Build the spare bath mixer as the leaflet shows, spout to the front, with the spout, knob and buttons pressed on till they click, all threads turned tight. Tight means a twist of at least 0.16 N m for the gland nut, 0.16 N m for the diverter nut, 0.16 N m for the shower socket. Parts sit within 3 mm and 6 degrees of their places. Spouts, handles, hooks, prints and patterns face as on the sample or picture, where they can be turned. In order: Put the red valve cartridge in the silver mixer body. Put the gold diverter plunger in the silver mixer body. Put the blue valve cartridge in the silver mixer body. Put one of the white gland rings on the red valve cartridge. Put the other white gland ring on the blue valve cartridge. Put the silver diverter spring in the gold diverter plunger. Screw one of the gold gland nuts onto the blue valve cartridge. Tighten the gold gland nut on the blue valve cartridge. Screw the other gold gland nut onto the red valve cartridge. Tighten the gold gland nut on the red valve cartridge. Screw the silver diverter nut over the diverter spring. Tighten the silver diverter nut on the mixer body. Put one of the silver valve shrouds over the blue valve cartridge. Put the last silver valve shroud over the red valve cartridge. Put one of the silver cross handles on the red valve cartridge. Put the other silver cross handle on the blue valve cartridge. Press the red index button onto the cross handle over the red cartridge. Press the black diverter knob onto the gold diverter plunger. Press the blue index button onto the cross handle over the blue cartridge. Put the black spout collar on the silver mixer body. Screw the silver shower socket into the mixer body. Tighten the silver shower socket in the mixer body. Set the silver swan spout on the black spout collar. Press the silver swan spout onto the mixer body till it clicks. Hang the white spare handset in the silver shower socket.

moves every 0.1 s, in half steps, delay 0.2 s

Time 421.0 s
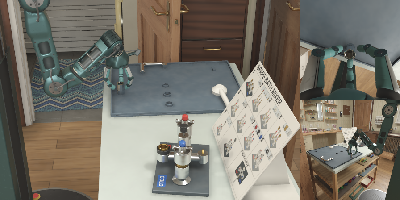C528 R469723701506599508493509401042t500471652i526515652m474515652e410703666

Rt500505500i496498500m504498500
Rt500505500i496498500m504498500
Rt500505500i496498500m504498500
Rt500499500i496498500m504498500
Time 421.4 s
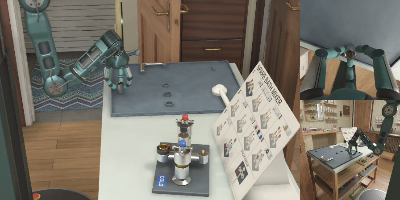C528 R469722702506599508493509401031t500477653i521512652m479512652e410703666

Rt500499500i501500500m504498500
Rt500504498i496498498m503498498
Rt500509497i492495496m507496496
Rt500509497i490494496m508496496
Ri491495496
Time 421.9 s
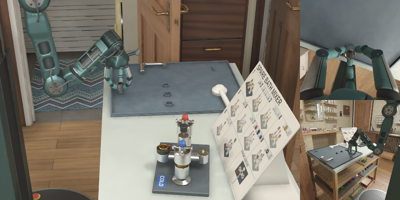C528 R469722701506599508493509401028t500477653i520512653m482511653e410703666

R500494500
R500482500
R504476498502504500500
R508476494502510498500
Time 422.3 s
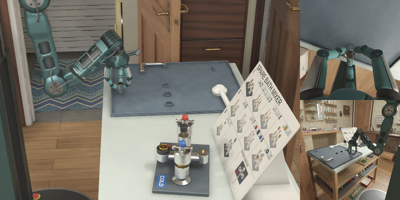C528 R469722701506599508493509401026t500479652i519511652m482511652e411703667

R523482481502518498500
R547490463502526496500t500508497i490495496m509495496
R566494446502530496500t500509496i489494495m510495495
R578496436500530496500t500510496i488494495m511494495
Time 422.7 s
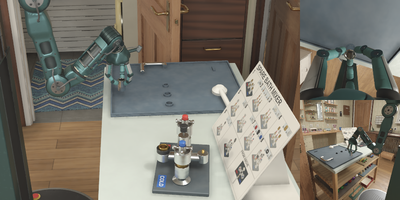C528 R473717699508599509483510402026t500479652i519511652m482511652e414703666

R584496429500530496500i488494495m511494495
R584494427500528496500i488494495m511494495
R580492427498526496500i488494494m511494495
R578490426498526496500
